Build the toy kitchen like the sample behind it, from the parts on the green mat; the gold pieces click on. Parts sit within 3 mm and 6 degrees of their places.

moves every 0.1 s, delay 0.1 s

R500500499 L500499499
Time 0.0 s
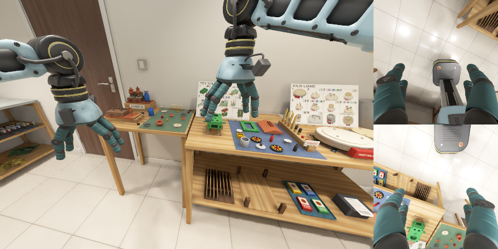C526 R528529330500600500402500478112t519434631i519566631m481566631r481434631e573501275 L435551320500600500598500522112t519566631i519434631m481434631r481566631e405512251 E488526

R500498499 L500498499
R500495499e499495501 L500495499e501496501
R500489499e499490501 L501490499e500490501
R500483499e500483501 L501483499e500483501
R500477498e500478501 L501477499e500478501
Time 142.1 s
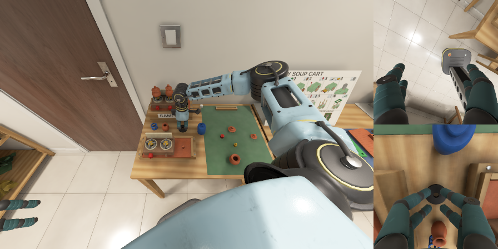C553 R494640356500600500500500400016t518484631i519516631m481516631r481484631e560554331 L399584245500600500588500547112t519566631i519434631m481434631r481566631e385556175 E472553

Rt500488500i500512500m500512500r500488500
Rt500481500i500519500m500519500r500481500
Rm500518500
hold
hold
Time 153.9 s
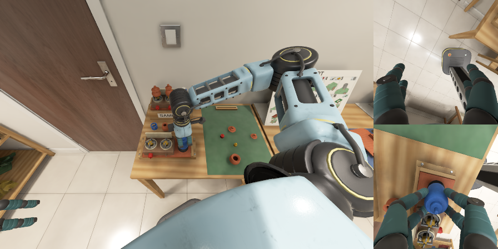C553 R495621321500600500526500403026t519480631i519522631m481522631r481480631e568544330 L399584245500600500588500547112t519566631i519434631m481434631r481566631e385556175 E472553

hold
hold
R500501499
R500504499500500501500
R501508499
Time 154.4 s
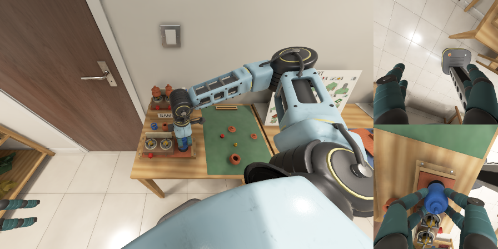C553 R495622321500600500526500403026t519480631i519522631m481522631r481480631e568545330 L399584245500600500588500547112t519566631i519434631m481434631r481566631e385556175 E472553

R501510499
R501508499
hold
hold
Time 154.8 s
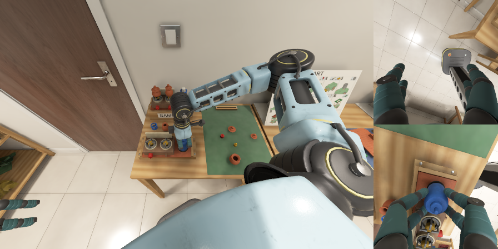C553 R495624321500600500526500403026t519480631i519522631m481522631r481480631e567546330 L399584245500600500588500547112t519566631i519434631m481434631r481566631e385556175 E472553

hold
Rt499507498i500488496m500488496r500511496
R501499499t500502499i500496499m500496499r500504499
Rt500499500i500501500m500501500r500499500
R501497499t500497500i500503500m500503500r500497500
R501488499t500495500i500505500m500505500r500495500
R501477500t500492500i500508500m500508500r500491500
R502466500i500506500m500506500r500493500
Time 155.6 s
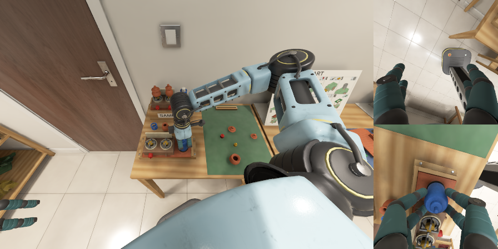C553 R495621320499600500526500403037t519474631i519527631m481527631r481474631e568545329 L399584245500600500588500547112t519566631i519434631m481434631r481566631e385556175 E472553

R506462500t499496500i500503500m500503500r500496500
R520468501
R536480503
R551495505
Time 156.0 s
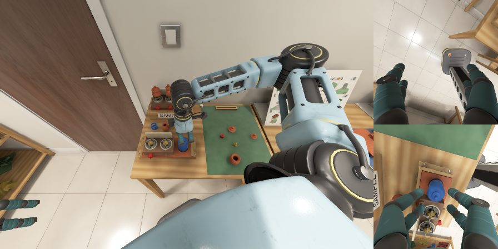C553 R498611321499600500526500403044t518470631i519530631m481530631r481470631e576542327 L399584245500600500588500547112t519566631i519434631m481434631r481566631e386556175 E472553

R561506505
R565515506
R566519505
R565523505
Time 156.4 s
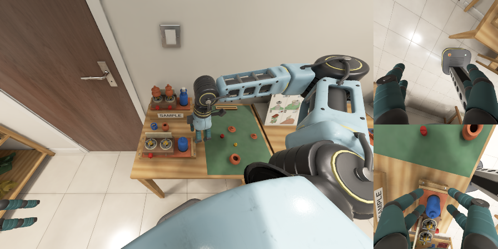C553 R520614324499600500526500403044t518470631i519530631m481530631r481470631e596548314 L399583245500600500588500547112t519566631i519434631m481434631r481566631e385556175 E472553

R564525505
R564527505
R563528505e531518442
R561531505500500498500e525516446
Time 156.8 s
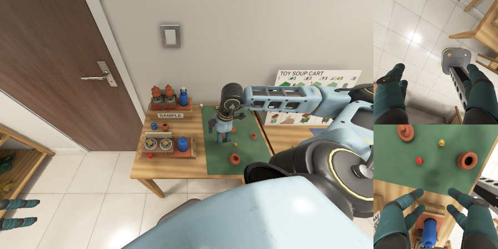C553 R541622326499600500526500403044t518470631i519530631m481530631r481470631e611554295 L398583245500600500588500547112t519566631i519434631m481434631r481566631e385556175 E472553

R556533504
R544533503
R531530502
R517520501
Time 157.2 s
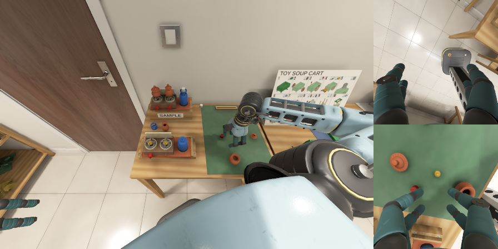C553 R555631327499600499526500403044t518470631i519530631m481530631r481470631e615557283 L398583246500600500588500547112t519566631i519434631m481434631r481566631e385556176 E472553

R508510500
hold
hold
hold
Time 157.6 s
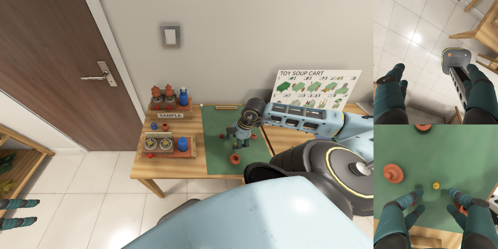C553 R559635327500600500526500403044t518470631i519530631m481530631r481470631e615557282 L398583246500600500588500547112t519566631i519434631m481434631r481566631e385556176 E472553

R500506498501500500500t500505500i500494500m500494500r500506500
R500513498t500502500i500498500m500498500r500502500
R500516498t500505500i500492499m500492499r500508499
R500515499t500504500i500495500m500495500r500505500e498495509
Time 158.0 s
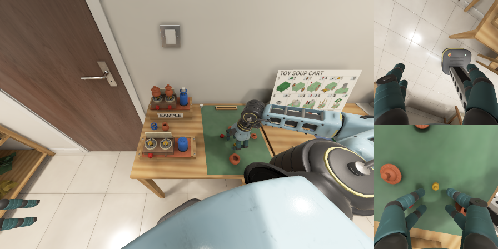C553 R558638327500600500526500403038t518473631i519527631m481527631r481474631e615557283 L398583246500600500588500547112t519566631i519434631m481434631r481566631e385556176 E472553

Rt500504500i500495500r500505500
Rt500504500i500496500m500496500r500504500
R500501499t500504500i500496500m500496500r500504500
Rt500504500i500496500
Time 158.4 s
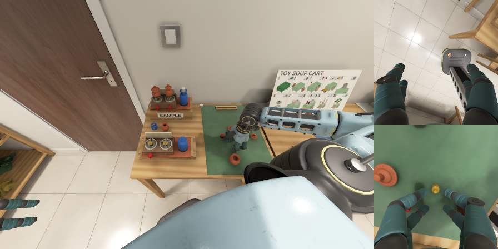C553 R558641327500600500526500403027t518478631i519521631m481521631r481479631e615555285 L398583245500600500588500547112t519566631i519434631m481434631r481566631e385556176 E472553

Ri500495499m500496499r500505499
Rt500506498i500489497m500489497r500511497
Rt500504500i500496500m500496500r500504500
Ri500497501m500498501r500503501
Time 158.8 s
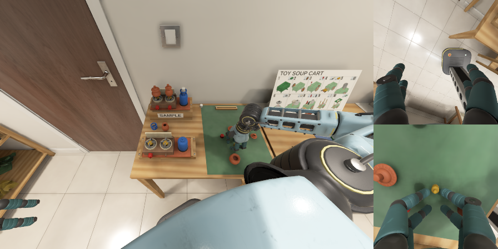C553 R558641327500600500526500403013t518484630i519513630m481514630r481487630e615555285 L398583245500600500588500547112t519566631i519434631m481434631r481566631e385556176 E472553

Rt500502502i500499502m500499502r500501502
Rt500503501i500497501m500498501r500503501
Rt500504500i500496500m500496500r500504500
Rt500506500i500495500m500495500r500505500
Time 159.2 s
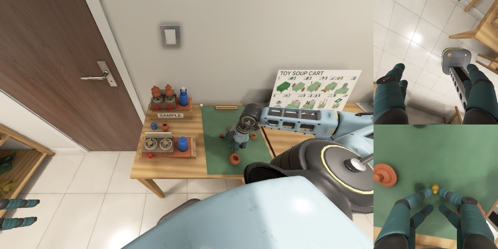C553 R558641327500600500526500403008t518487631i519512631m481513631r481489631e615555285 L398583245500600500588500547112t519566631i519434631m481434631r481566631e385556176 E472553

Rt500505500i500495500m500495500r500505500
Rt500505500i500495500m500496500r500505500
Rt500500499i500500499m500495500r500504500
Rt500503498i500496498m500499499r500502499
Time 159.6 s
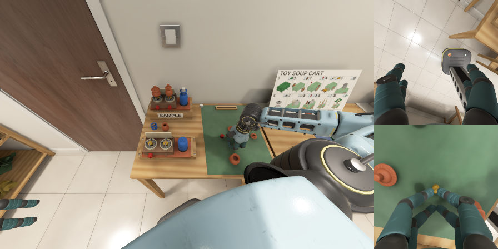C553 R559641327500600500526500403005t518490632i519510632m481508631r481494631e615555285 L398583246500600500588500547112t519566631i519434631m481434631r481566631e385556176 E472553

Rt500506497i500491496m500494497r500506497
Rt500507498i500489496m500493496r500508496
R498492499
R494480499
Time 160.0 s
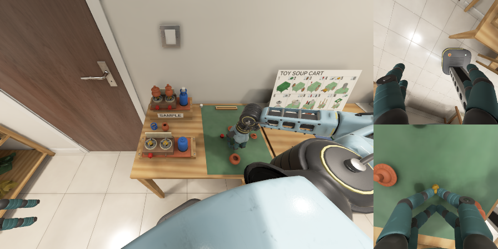C553 R558640327500600500526500403002t518491631i519509631m481507630r481495630e615555285 L398583245500600500588500547112t519566631i519434631m481434631r481566631e385556176 E472553

R484468498
R470462496
R457461495
R448462494
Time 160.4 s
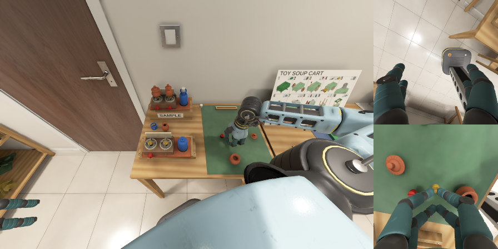C553 R548628326500600501526501403002t518491631i519509631m481507630r481495630e613555288 L398583246500600500588500547112t519566631i519434631m481434631r481566631e385556176 E472553

R444464494
R443466493
R442468493
R441469493e457480552
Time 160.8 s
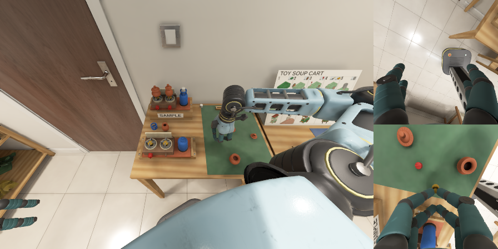C553 R531617324501600501526501403002t518491631i519509631m481507630r481495630e604552305 L398583245500600500588500547112t519566631i519434631m481434631r481566631e385556176 E472553

R441471492
R440472493
R439474492499500501500
R438477493
